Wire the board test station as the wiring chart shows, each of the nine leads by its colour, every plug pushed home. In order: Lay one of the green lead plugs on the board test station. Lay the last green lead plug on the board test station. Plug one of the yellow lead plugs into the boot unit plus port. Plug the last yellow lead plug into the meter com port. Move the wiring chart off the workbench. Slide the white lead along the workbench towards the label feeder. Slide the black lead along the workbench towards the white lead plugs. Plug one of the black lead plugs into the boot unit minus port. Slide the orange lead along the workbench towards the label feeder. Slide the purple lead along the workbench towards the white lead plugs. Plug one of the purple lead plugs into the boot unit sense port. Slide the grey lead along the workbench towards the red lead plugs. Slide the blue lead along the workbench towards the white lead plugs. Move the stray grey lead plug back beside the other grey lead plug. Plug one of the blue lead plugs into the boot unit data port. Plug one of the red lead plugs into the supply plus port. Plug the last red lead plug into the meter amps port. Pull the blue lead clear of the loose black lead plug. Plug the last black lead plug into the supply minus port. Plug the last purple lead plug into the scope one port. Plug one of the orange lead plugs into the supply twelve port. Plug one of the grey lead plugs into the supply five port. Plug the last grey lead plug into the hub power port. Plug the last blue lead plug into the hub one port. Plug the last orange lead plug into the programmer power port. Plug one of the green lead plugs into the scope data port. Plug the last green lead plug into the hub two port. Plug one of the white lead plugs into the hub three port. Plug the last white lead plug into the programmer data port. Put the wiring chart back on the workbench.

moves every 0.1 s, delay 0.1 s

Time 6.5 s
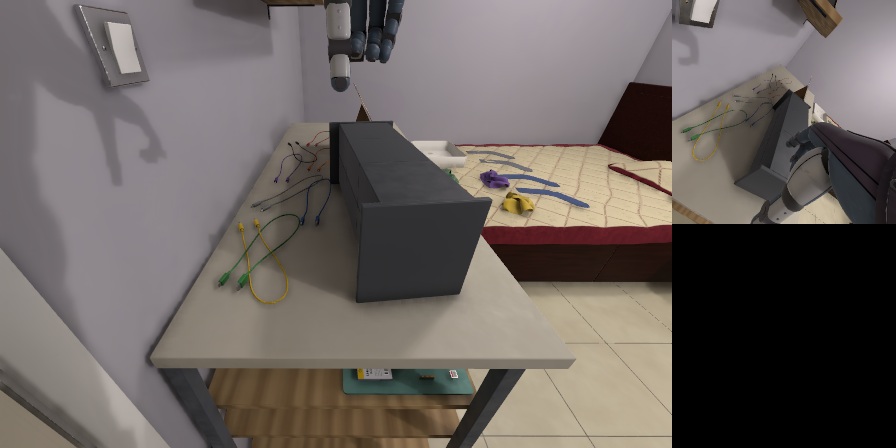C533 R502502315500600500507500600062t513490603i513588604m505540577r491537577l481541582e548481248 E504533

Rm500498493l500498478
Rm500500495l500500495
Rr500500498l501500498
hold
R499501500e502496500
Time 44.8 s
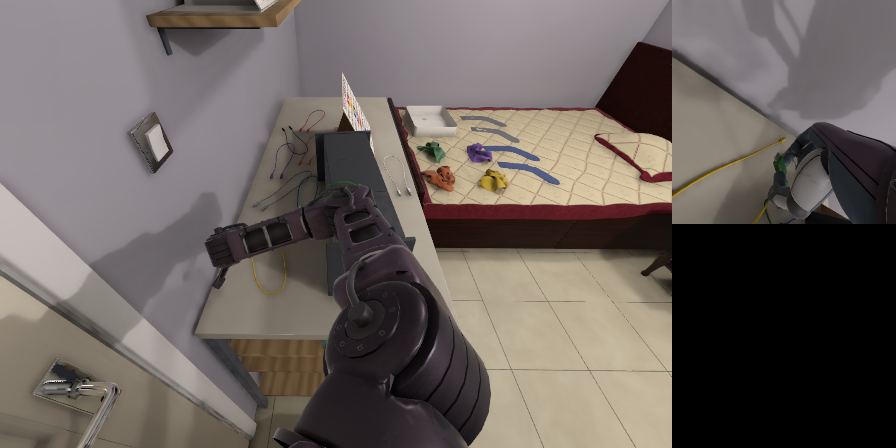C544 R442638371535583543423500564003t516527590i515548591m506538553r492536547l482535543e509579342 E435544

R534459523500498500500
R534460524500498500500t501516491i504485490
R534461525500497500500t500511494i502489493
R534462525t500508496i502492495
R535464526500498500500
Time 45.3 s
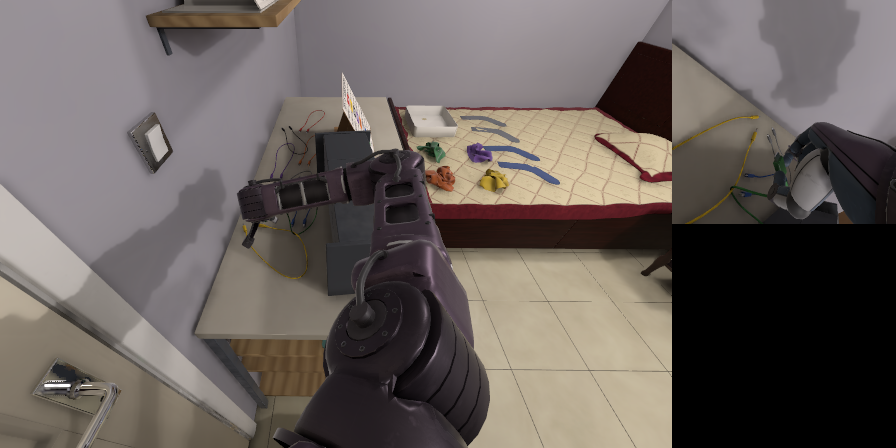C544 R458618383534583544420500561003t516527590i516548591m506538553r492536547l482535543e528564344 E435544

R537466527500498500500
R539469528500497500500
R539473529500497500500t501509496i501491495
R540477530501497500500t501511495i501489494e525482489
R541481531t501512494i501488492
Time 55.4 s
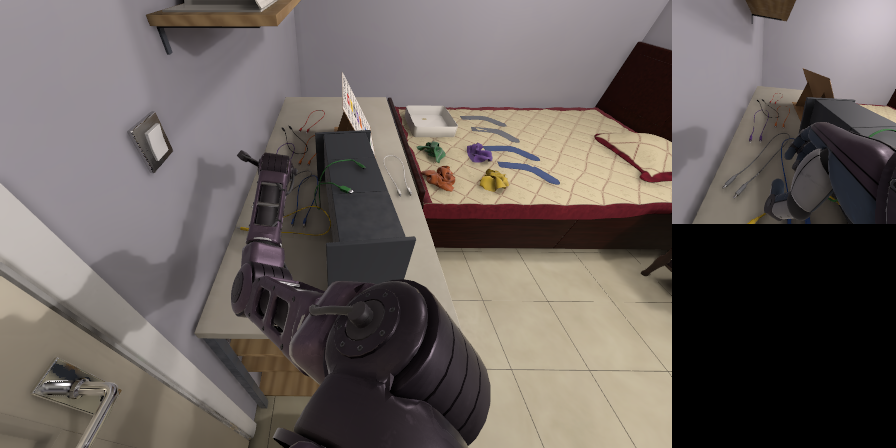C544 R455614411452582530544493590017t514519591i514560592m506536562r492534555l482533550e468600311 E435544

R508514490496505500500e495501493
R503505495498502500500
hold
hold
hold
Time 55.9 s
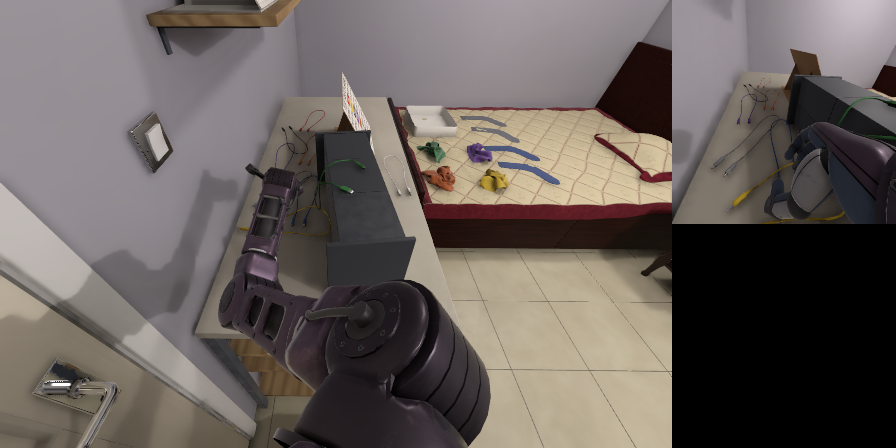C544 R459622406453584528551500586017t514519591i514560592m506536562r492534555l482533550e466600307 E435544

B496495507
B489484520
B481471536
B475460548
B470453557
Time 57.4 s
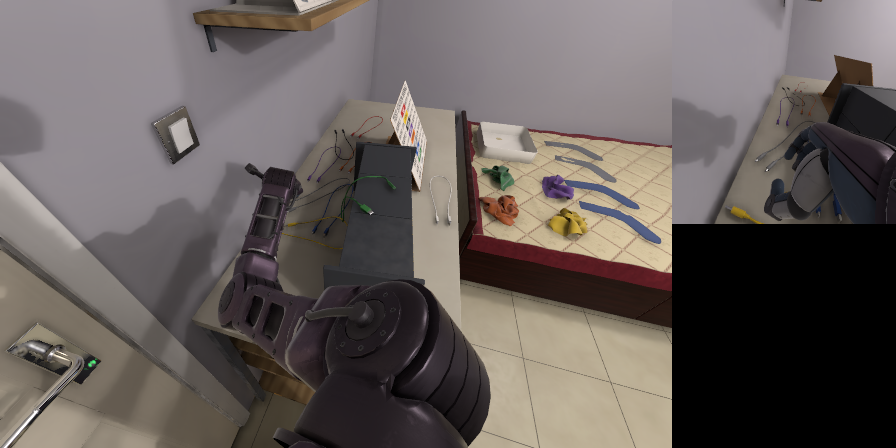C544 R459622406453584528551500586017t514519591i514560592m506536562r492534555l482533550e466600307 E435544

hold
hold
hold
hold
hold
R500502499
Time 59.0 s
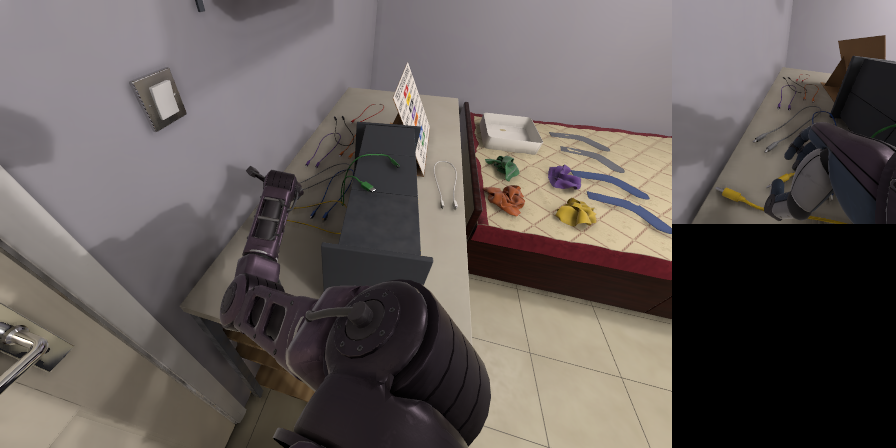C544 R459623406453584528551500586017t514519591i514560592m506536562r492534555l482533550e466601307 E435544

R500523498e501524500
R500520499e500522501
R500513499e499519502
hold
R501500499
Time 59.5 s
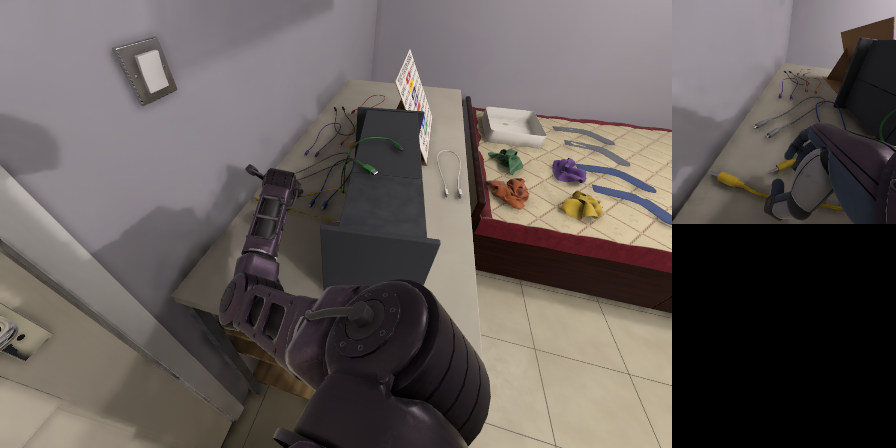C544 R459622406453584528551500586017t514519591i514560592m506536562r492534555l482533550e466600307 E435545

hold
hold
hold
R485503502500499500500t500503500i500498500
R471507506500498500500t500505498i501495498r500500499l500500499
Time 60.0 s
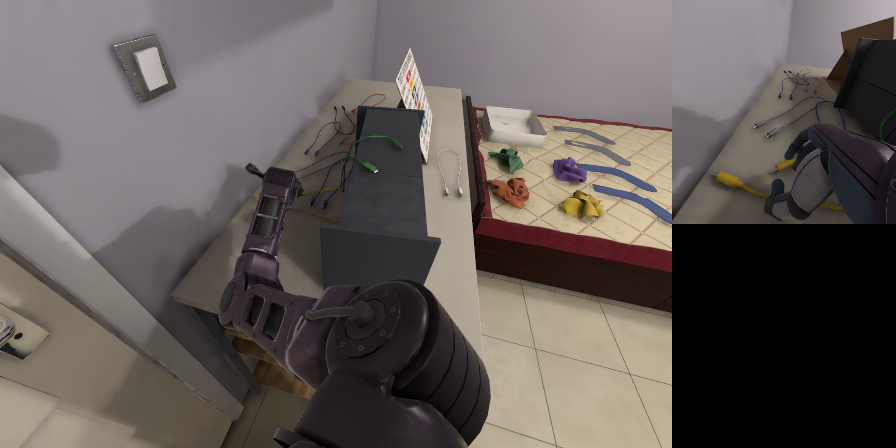C544 R459622406453584528551500586017t514519591i514560592m506536562r492534555l482533550e466600308 E435544

R465509507t500504500i500496500r500499500l501500500
R470509506501498500500t501505498i501494498m500500499r500500499l500500499
R479511504t500500501i500500501m500500501r500500501l500500501
R487512502t500504499i501495498m500500499r500500499l500500499
R494512500500499500500t500498501i500502501m500500501r500500501l500500501
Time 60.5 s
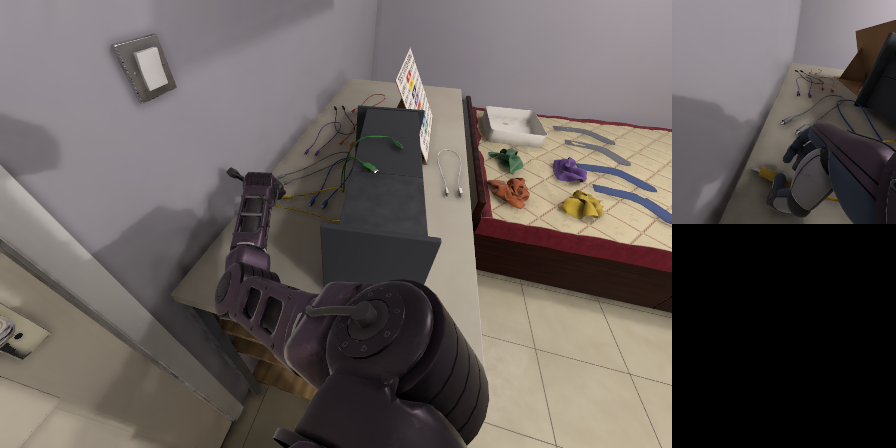C544 R445627410452584526548500588008t514524590i515554591m506536562r492534555l482533550e464597310 E435544

R498511499
hold
R501502499
hold
hold
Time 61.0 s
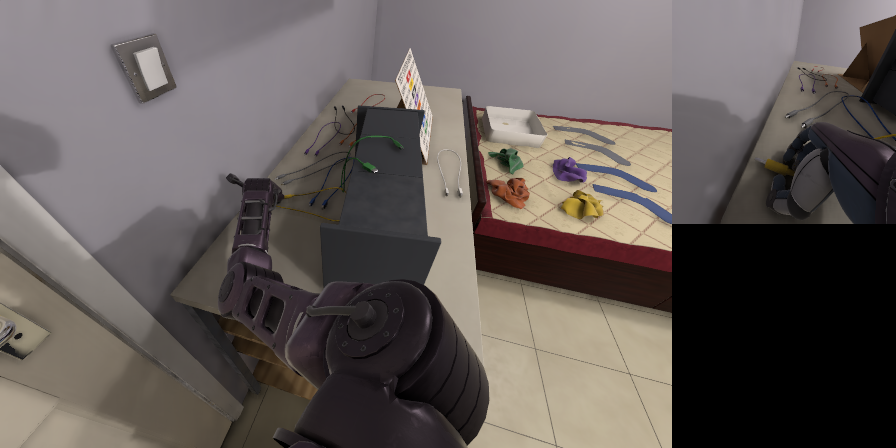C544 R444631410452584526548500588010t514523590i515556591m506536563r492534556l482533551e465597310 E435544

hold
hold
hold
R501500500
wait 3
Rt499505500i500495500
hold
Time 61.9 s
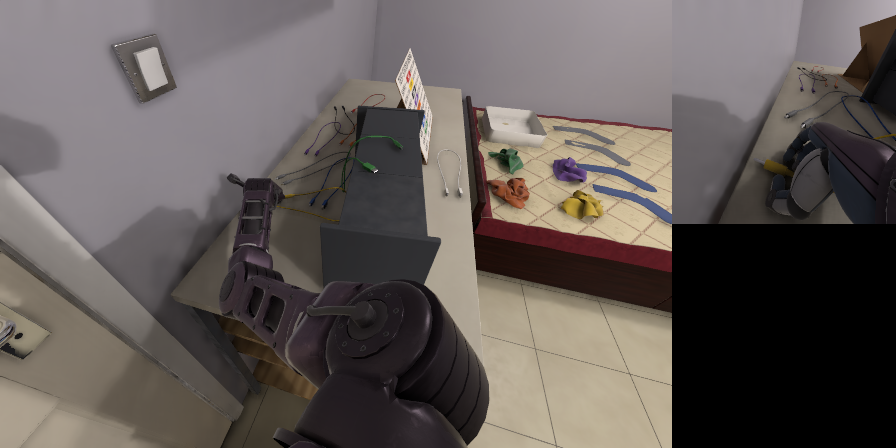C544 R444631410452584526548500588011t515523590i515556591m506536563r492534556l482533551e466597311 E435544

hold
Rt500502500i501495500
hold
Rt500501500i501495500
Rt500501499i500497499r500500499l500500499
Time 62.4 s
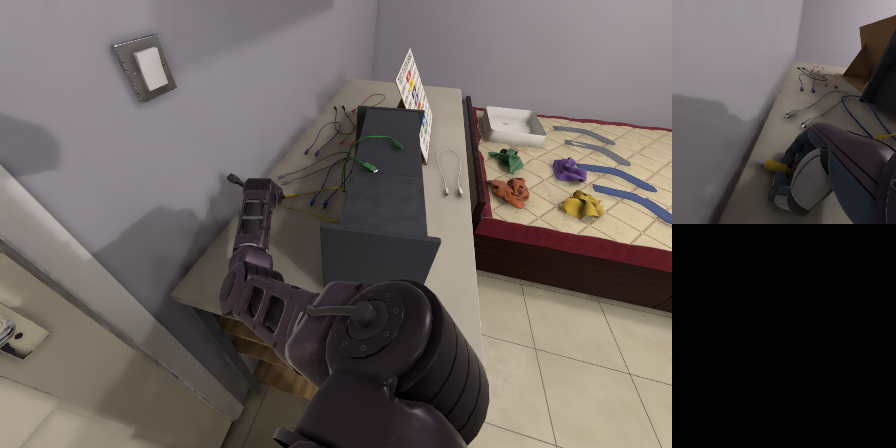C544 R444631410452584526548500588003t515527590i516549592m506536563r492534556l482533551e466597311 E435544

Rt501508496i502491495m500500498r500500498l500500498
Rt502514492i503486490m500500497r500500497l501500498
Rt501510495i501491494l501500498
Rt500506497i499495496m500500497r500500498l501501498
Ri501495497m500500497r500500498l501500498
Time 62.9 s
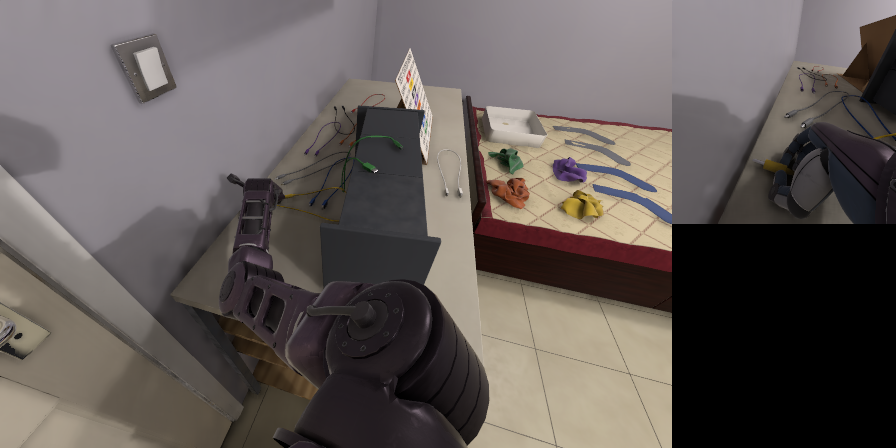C544 R444631410452584526548500588001t515528589i516546591m506536560r492534553l482533548e466598311 E435544

Rr500500498l500500498
Rt501508497i502492497m500500497r500500498l500500498
hold
Rm500500497r500500498l500500498
hold
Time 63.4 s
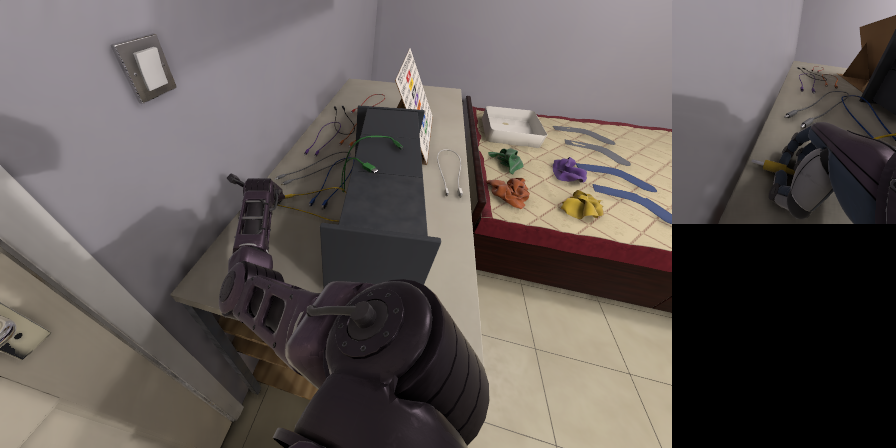C544 R444631410452584526548500588001t515528590i518546591m506536556r492534551l482533546e466598311 E435544

R500493499
R500478499501501502500t501509496i499491495m500501499r500501498l500501499
R501462499503503504500
R503453498504505507500
R505451498506506510500t502510495i495493496m500501499r499501499l500501499
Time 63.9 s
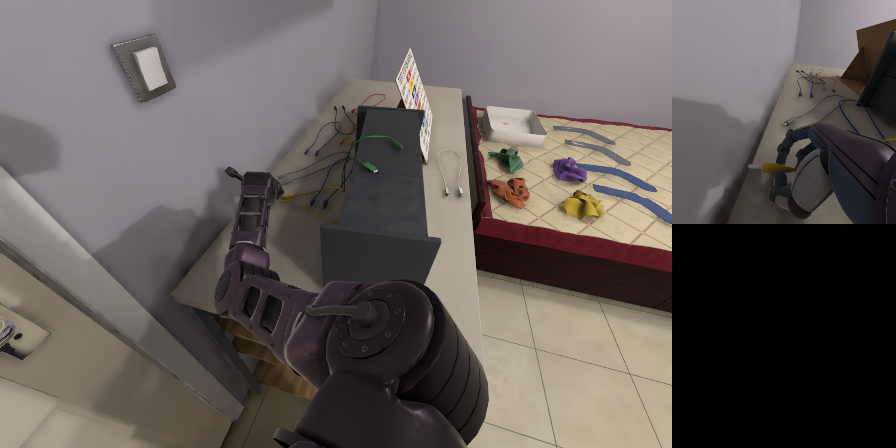C544 R444624410451582528549500587001t514528591i522545591m506537553r492534548l482534544e464596310 E435544

R505451498507507511500t503512494
R506452498508507512500t503514493i497490493
R507451498508507512500t502509496i502491494r500501499
R508451498509507511500i502490494
R507451499508507510500
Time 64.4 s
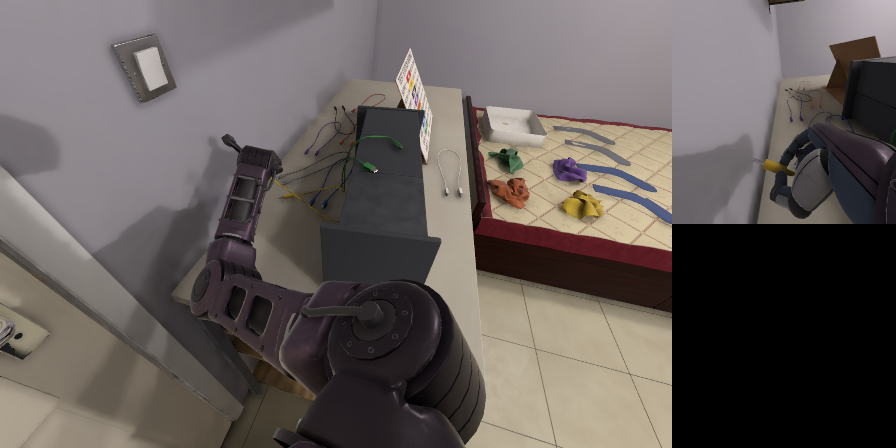C544 R447600410441568543559500581001t514528590i516546592m506538552r491535547l482535543e458591307 E435544

R505459498506506508500t500509496
R504476499
R502491499502501501500
R501499499501500500500
hold
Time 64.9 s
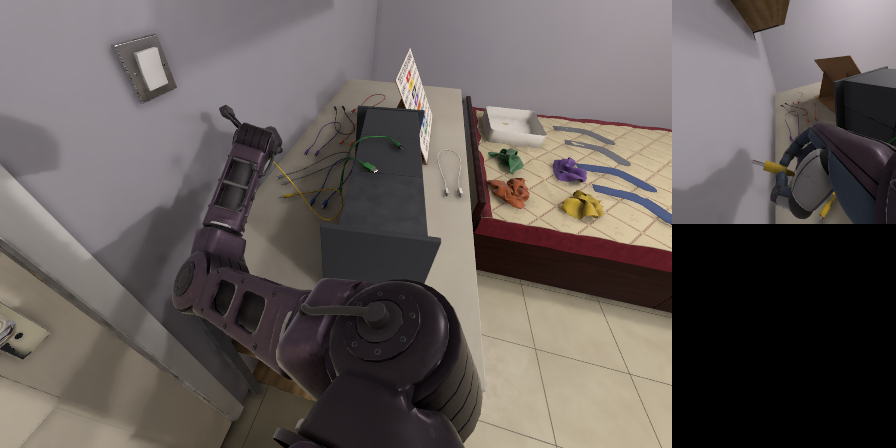C544 R449584410438558553565500576001t513528591i516546592m506538552r492536547l482535543e454586307 E435544

hold
hold
Rt500509496 B499501500
B497507498
B493516495
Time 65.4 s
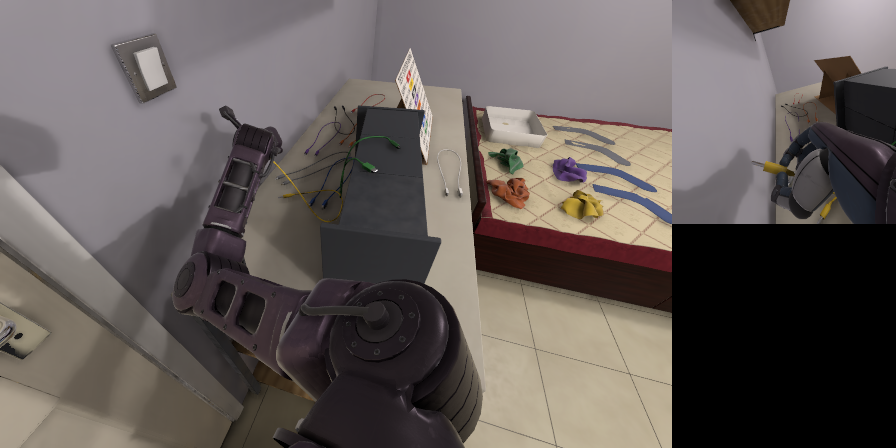C544 R449584410438557553565500576001t512528591i516546592m506538552r492536547l482535543e454586307 E435544

B488526492
B484535490
B480543488
B477550486
B474555484
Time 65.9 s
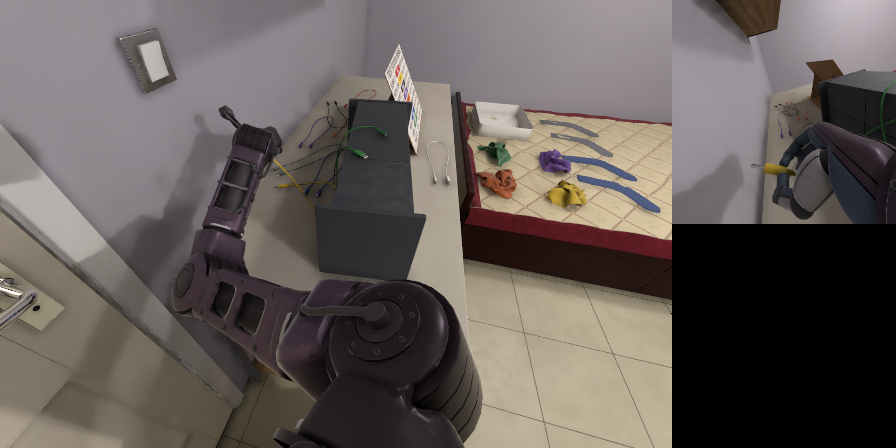C544 R449584410438557553565500576001t511528591i516545592m506538552r492536547l482535543e455586303 E435544

B472560483
B472562482
B471563482
B471562482
B473560483
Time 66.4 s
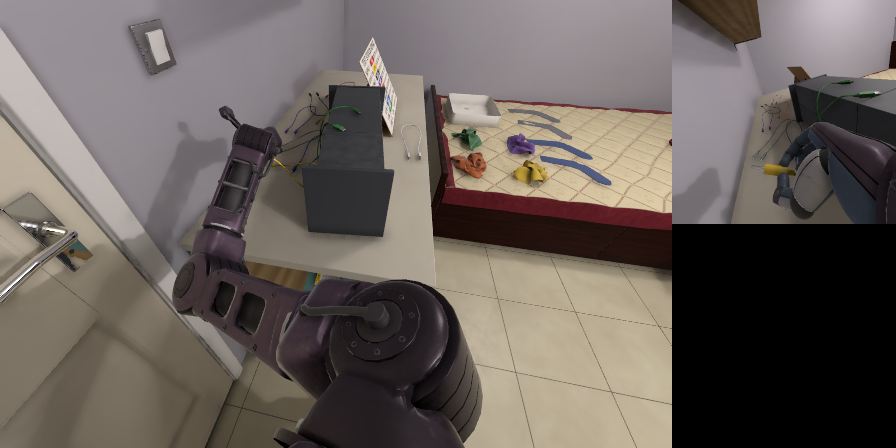C544 R449584410438557553565500576001t511528591i516545592m506538552r492536547l482535543e454586307 E435544

B474557484
B476552485
B479545487
B483538489
B487529492
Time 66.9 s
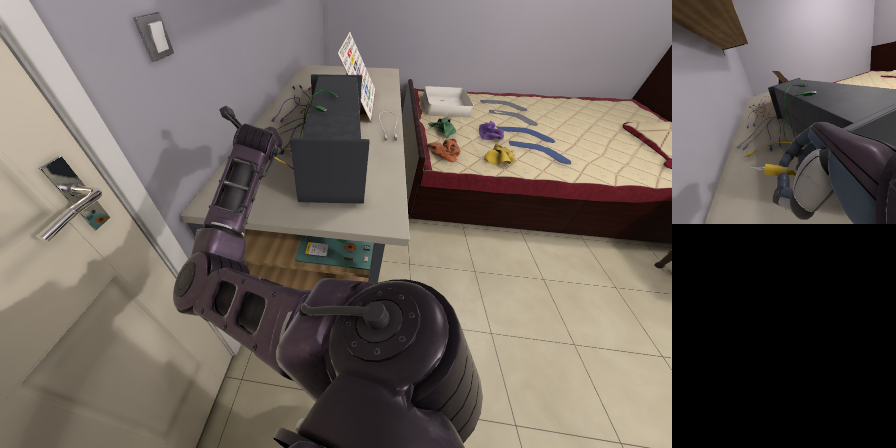C544 R449584411438557553565500576001t511528591i516545592m506538552r492536547l482535543e454586307 E435545

B491520494
B495510497
hold
hold
hold
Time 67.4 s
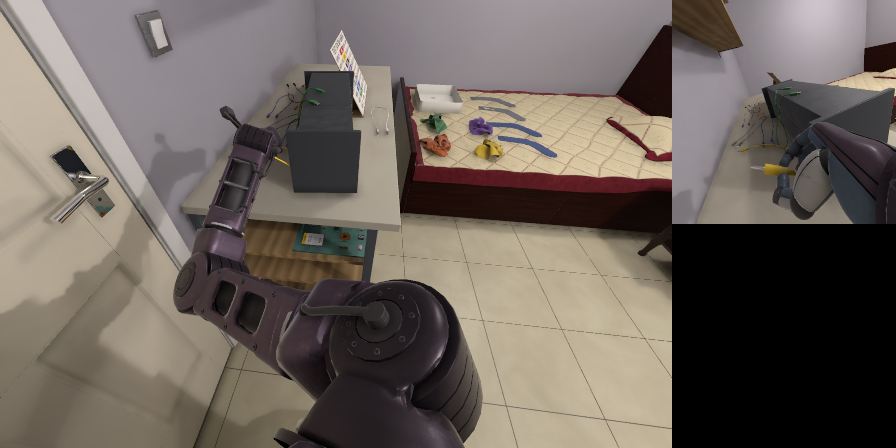C544 R449584411438557553565500576001t511528591i516545592m506538552r492536547l482535543e454586308 E435545

R500498498
hold
hold
hold
hold
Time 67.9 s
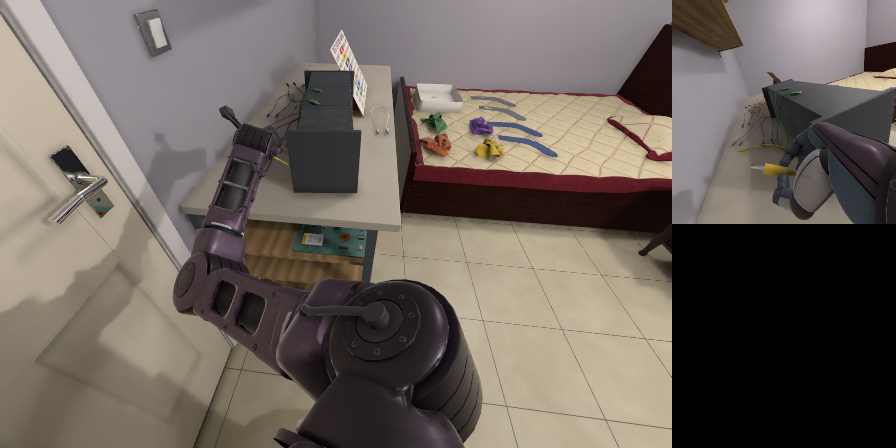C544 R449584410438557553565500576001t511528591i516545592m506538552r492536547l482535543e454586307 E435544

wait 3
R500497499
R500494499e500495501
R501489498e501490500
R501485498e501486500
R501481498e501482500
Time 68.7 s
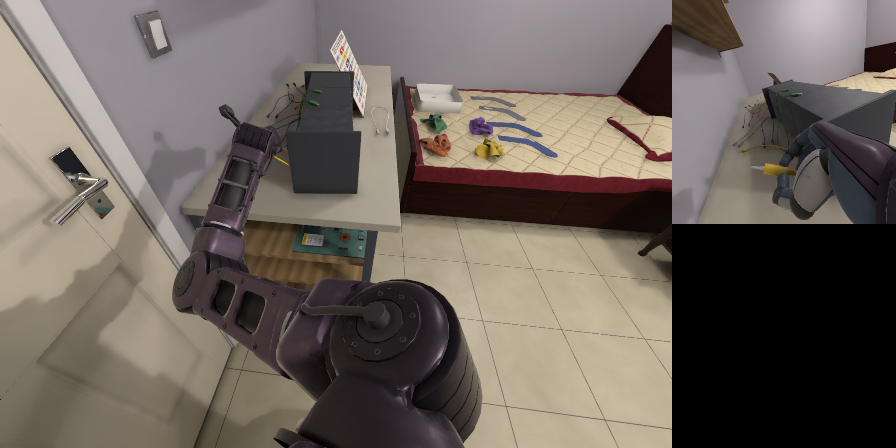C544 R449583410438557553565500576001t511528591i516545592m506538552r492536547l482535543e454586307 E435545

R500478499e500479501
R500473499e500476501
R500471499e499474502
R501472498e500475501
R501474498e500476501
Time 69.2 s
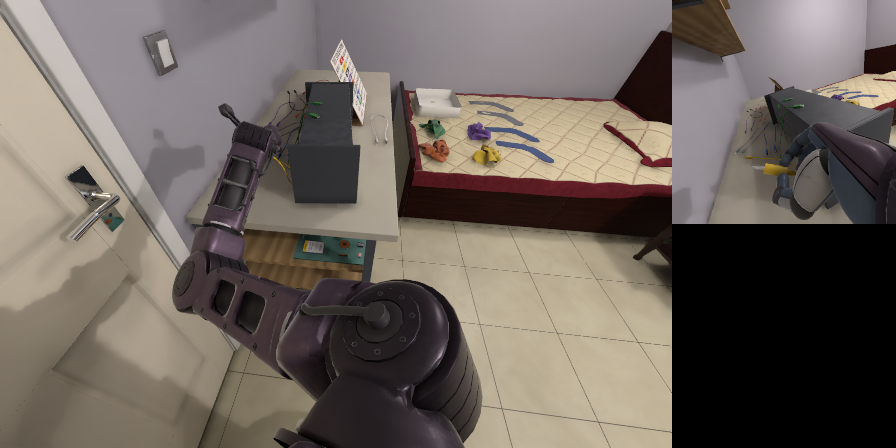C544 R449582410438557553565500576001t511528591i516545592m506538552r492536547l482535543e454585307 E435544

R501476499e500477501
R500478499e500479501
R500479499e501480501
R500478498e501479500
R501475498e500476500
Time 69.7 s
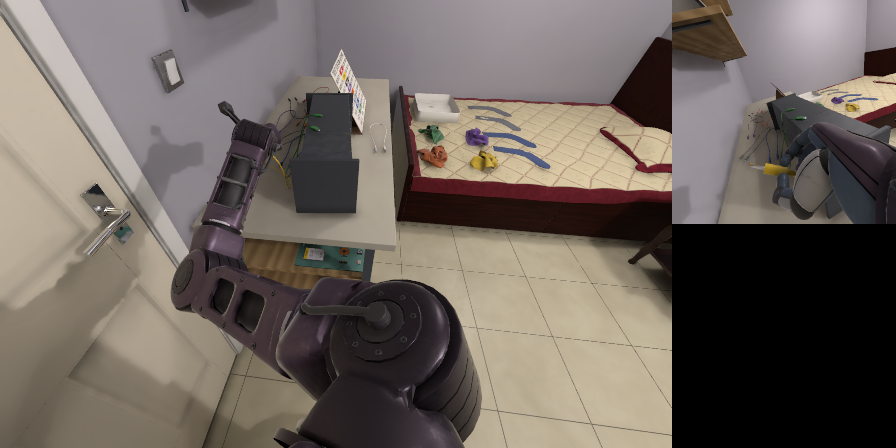C544 R449582410438557553565500576001t511528591i516545592m506538552r492536547l482535543e454584307 E435545

R501476498e500477500
R500477499e501478501
R500477499e501478501
R501476499e500477501
R501477498e500478501
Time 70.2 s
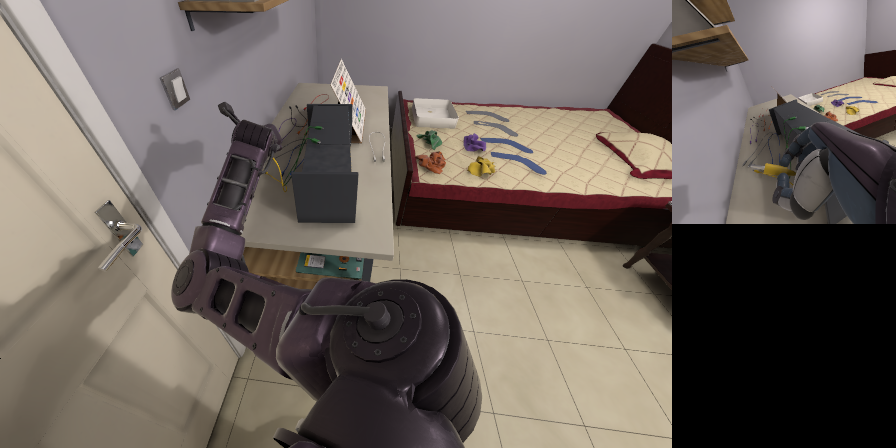C544 R449582410438557553565500576001t511528591i516545592m506538552r492536547l482535543e454585307 E435544

R500478498e500479500
R500478498e501479500
R500476498e501477501
R501476498e501477501
R501475499e500476501
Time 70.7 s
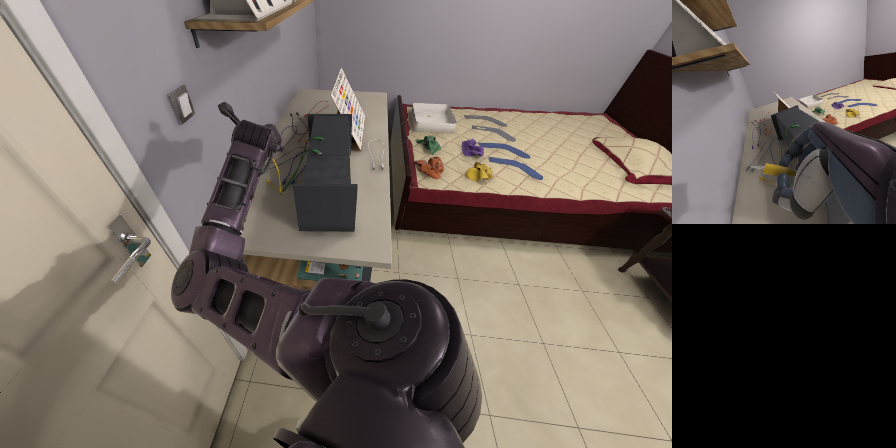C544 R449582410438557553565500576001t511528591i516545592m506538552r492536547l482535543e454584307 E435544

R501477499e500477501
R500476499e500478501
R500478498e501479501
R501477498e501478500
R501476498e501477500
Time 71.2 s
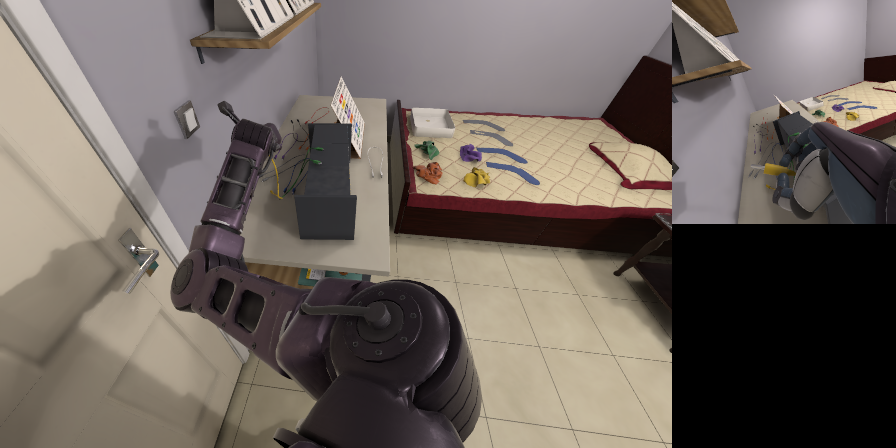C544 R449582410438557553565500576001t511528591i516545592m506538552r492536547l482535543e454585307 E435545

R501475498e500476501
R500478498e500478501
R500478498e500478501
R500477499e501478501
R501475498e501477501
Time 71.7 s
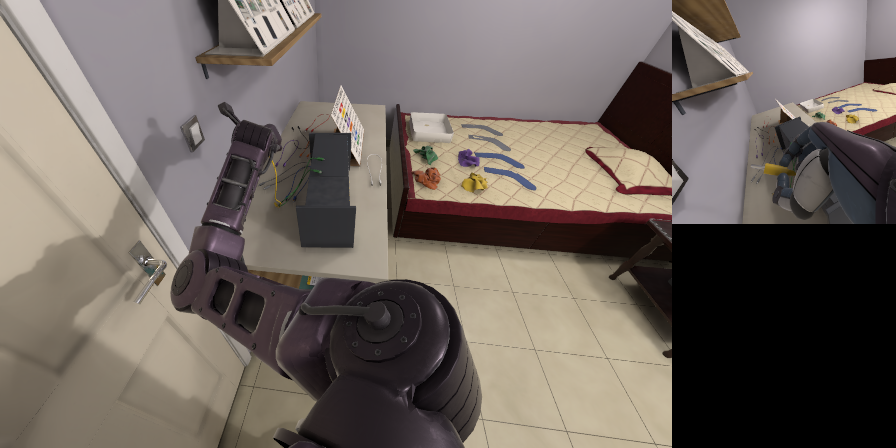C544 R449582410438557553565500576001t511528591i516545592m506538552r492536547l482535543e454585307 E435544

R501477498e501478501
R501480498e501480500
R500485498e502483500
R500489498e501487500
R501493498
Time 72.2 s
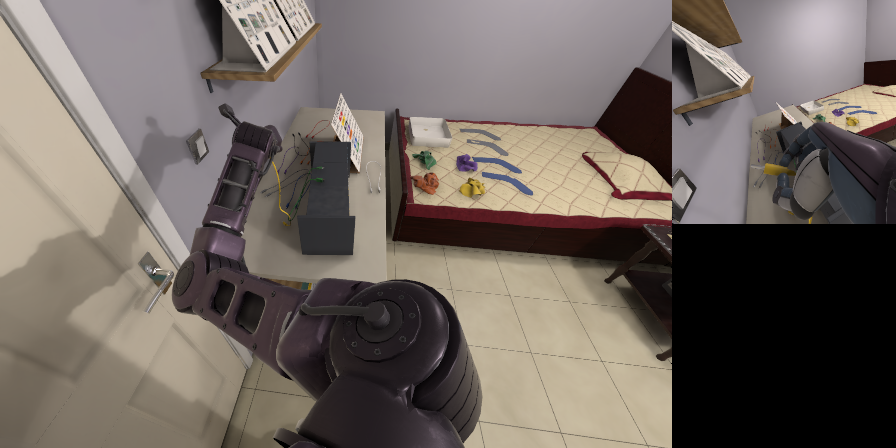C544 R449583410438557553565500576001t511528591i516545592m506538552r492536547l482535543e454586307 E435544

R501497499
hold
hold
hold
hold
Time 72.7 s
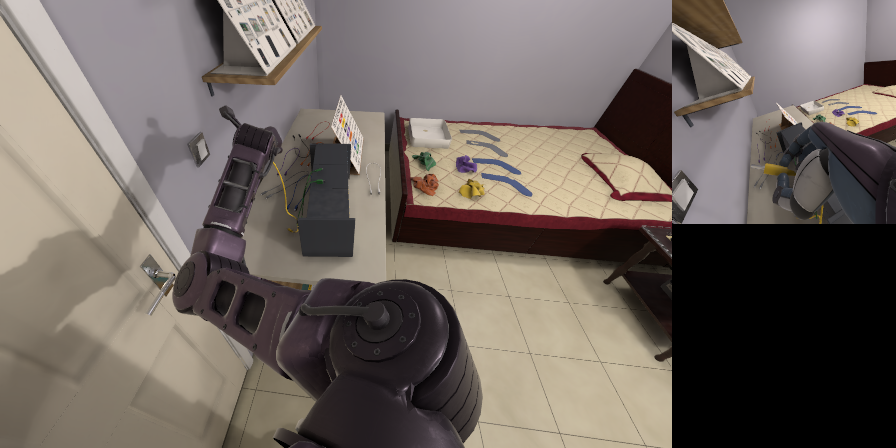C544 R449584410438557553565500576001t511528591i516545592m506538552r492536547l482535543e454586307 E435544

hold
hold
hold
hold
hold
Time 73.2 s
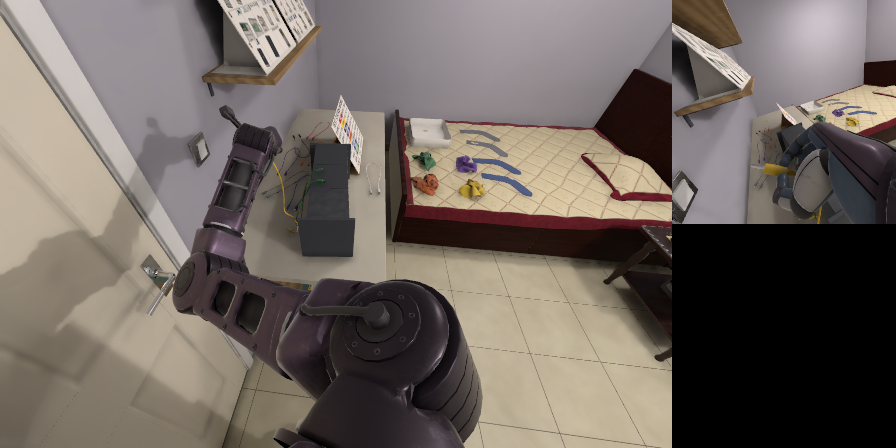C544 R449584410438557553565500576001t511528591i516545592m506538552r492536547l482535543e454586307 E435544

hold
hold
hold
R509495516
R516489533501499502500
R520476542503498504500i502490492
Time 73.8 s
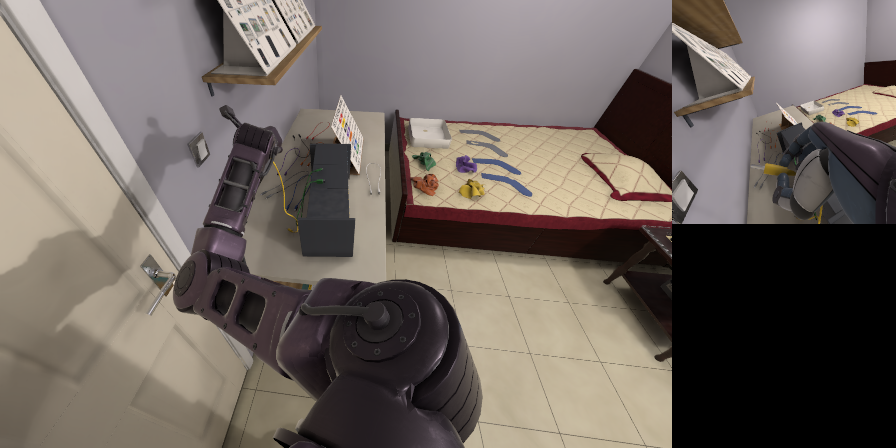C544 R450583412438557553565500576001t511528591i516545592m506538552r492536547l482535543e455585309 E435544

R517464537506497507500t502511494i502488491
R512453527507497508500t502513493i503486489
R508446518508496509500t502515492i503485488
R505443513508496510500t503517491i503484487
R505442512508496510500t504518490i504482485
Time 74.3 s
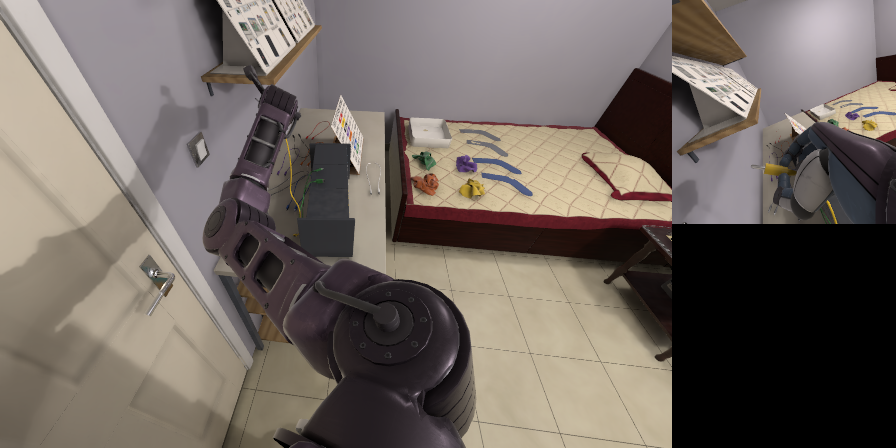C544 R456563430428544554560500580000t509528590i516545591m506538552r492536547l482535543e464571326 E435544

R504444511508496510500
R504443510508495511500t506517491
R503443509507495511500
R503446508507496510500
R503463509506496509500
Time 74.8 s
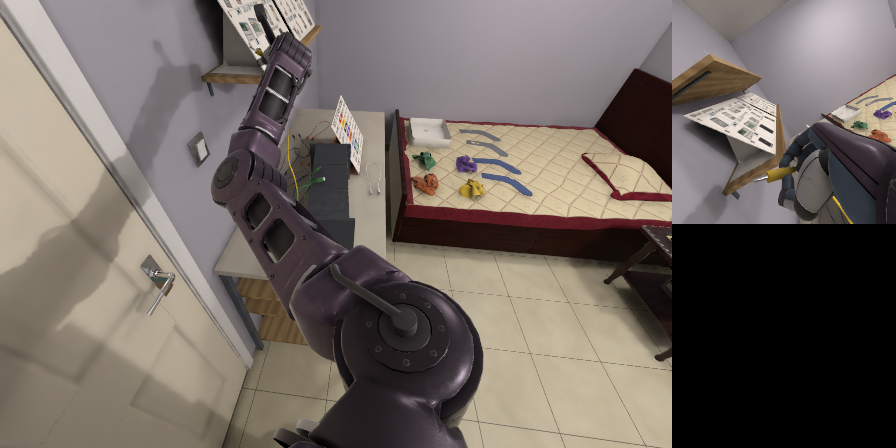C544 R457538435419526553555500584000t506530589i516543591m506538552r492536547l482535543e469557332 E435544

R503485509506497509500
R502512506504498506500
R501529502502499503500t509513495i503486488
R500532498t509508498i502490492r500501500
R499526497t508505500i501493495
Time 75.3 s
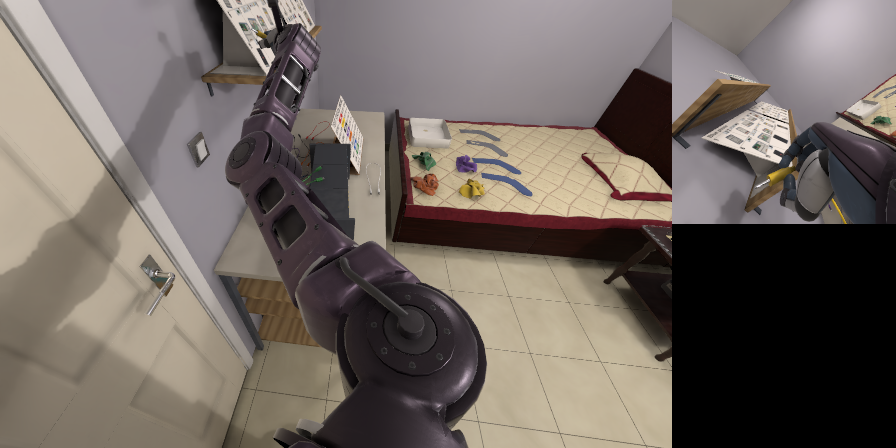C544 R458533440415513551551500586000t505531588i516543591m506538552r492536547l482535543e473556335 E435544

R500514497i501493494
Rt507507498
Ri500493494
hold
hold
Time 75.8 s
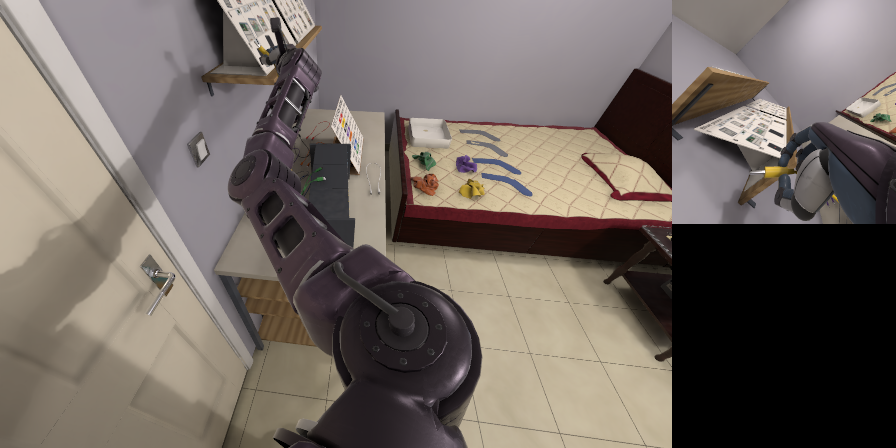C544 R458541439415512550551500586000t509528590i518544591m506538552r492537547l482535543e473561335 E435544

Ri499494496
hold
R501498497
Ri496497498
hold
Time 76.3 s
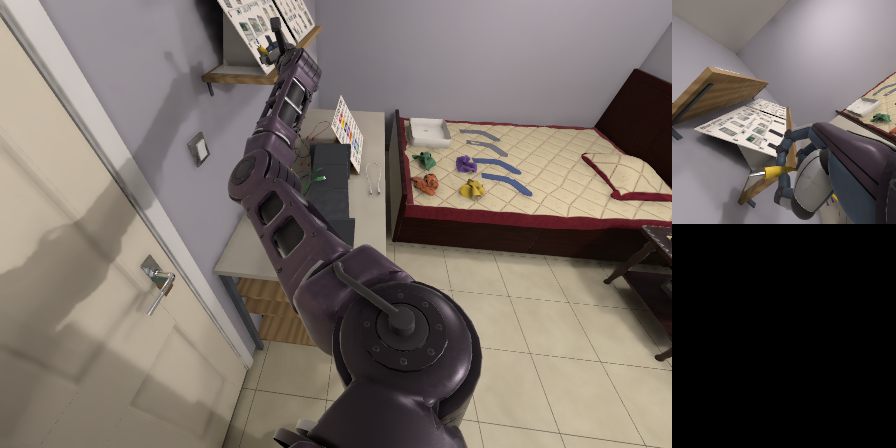C544 R458541439415512550551500586000t510529590i521543591m506538552r492537547l482535543e473561335 E435544

Ri497495497
Ri500491493
hold
hold
hold
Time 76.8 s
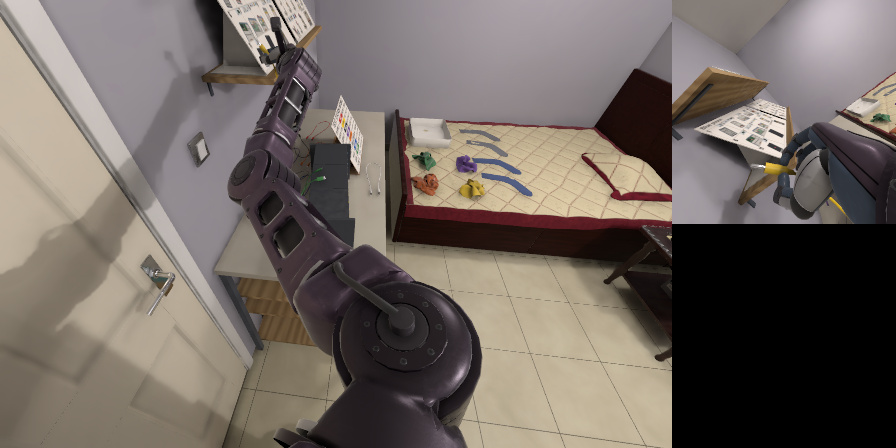C544 R458541439415512550551500586000t510529590i517545591m506538552r492537547l482535543e473561334 E435544

hold
hold
hold
hold
hold
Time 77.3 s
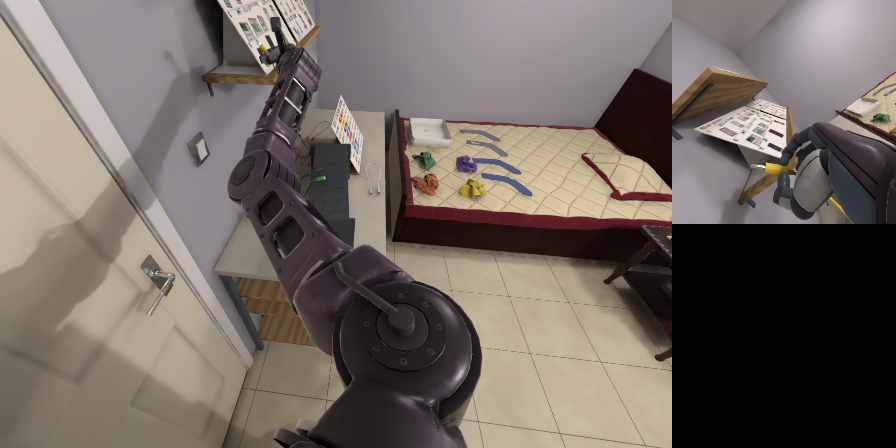C544 R458541439415512550551500586000t510529590i517545591m506538552r492537547l482535543e473561334 E435544

hold
hold
hold
hold
R493502481499500498500
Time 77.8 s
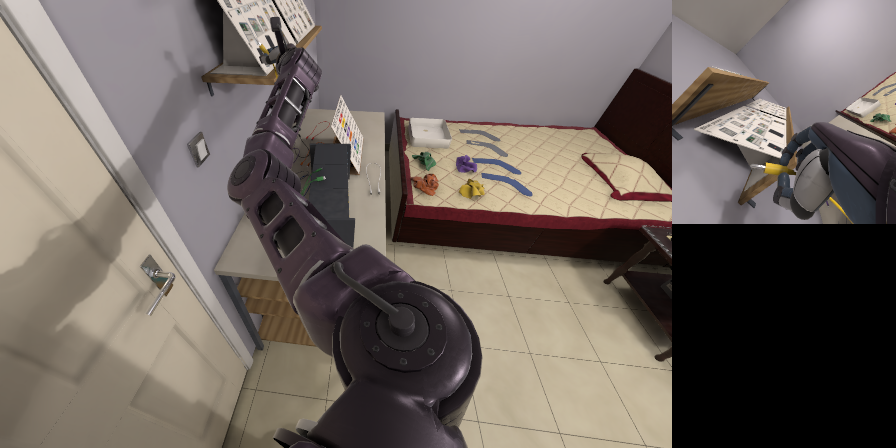C544 R458541439415512550551500586000t510529590i517545591m506538552r492537547l482535543e473561334 E435544

R486507464498500496500
R481519455495500491500t502508497i500490494
R482530457492500486500t503510496i501489492
R486541463490500483500t503512495i501487491e480523474
R490545468490499483500t504514493i502486489
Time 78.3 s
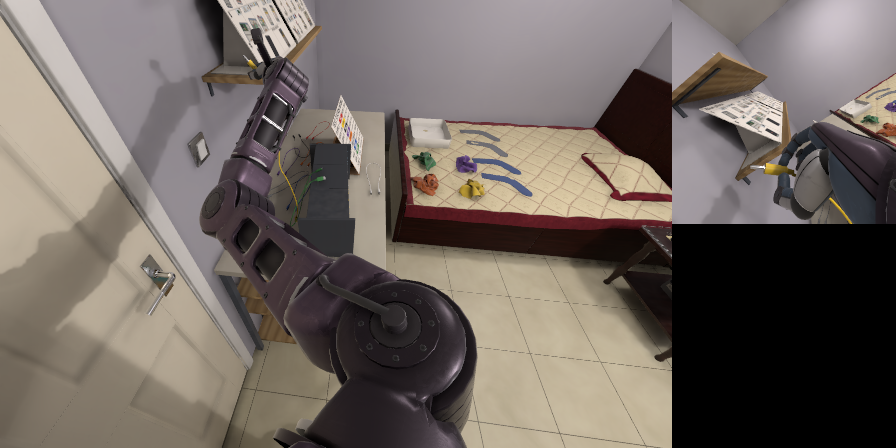C544 R452550424418528549551499586000t510529590i517545591m506538552r492537547l482535543e460572322 E435544

R492543472491499486500t504516492i503484487
R493536476493500489500t505517491i504482485
R496522484496500493500
R498509492
Rt505512495i503486489
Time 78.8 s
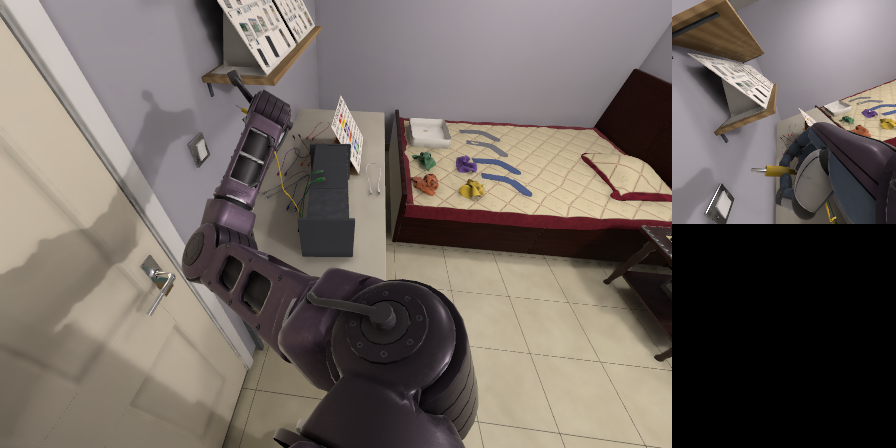C544 R448567413424547545551500586000t508529590i516544591m506538552r492537547l482535543e457580315 E435544

Rt505507498i502490493
Rt505506498i502491494
Rt505507498
hold
hold
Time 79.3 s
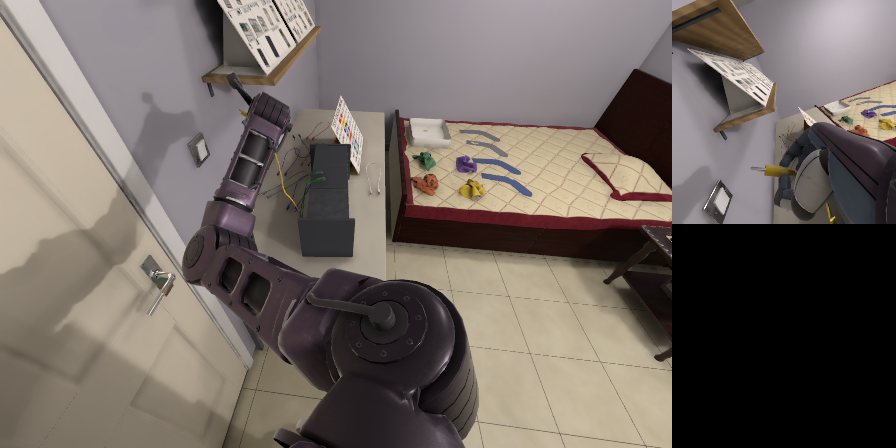C544 R448568413425548545551500586001t509528590i516544591m506538552r492537547l482535543e457580314 E435544

hold
hold
hold
hold
R502496499
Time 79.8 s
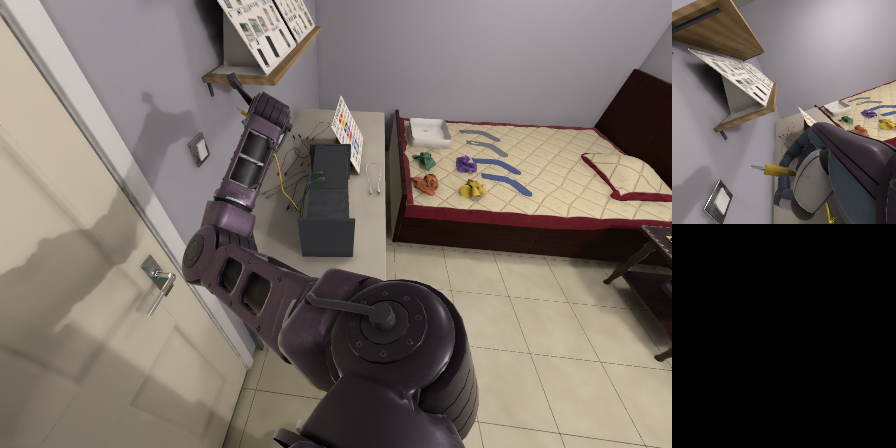C544 R448568413425548545551500586001t509528590i516544591m506538552r492537547l482535543e457580314 E435544

R511485504502501502500
R521472511504503505500
R528463516505504507500
R530460517506505508500
R530460516507505509500
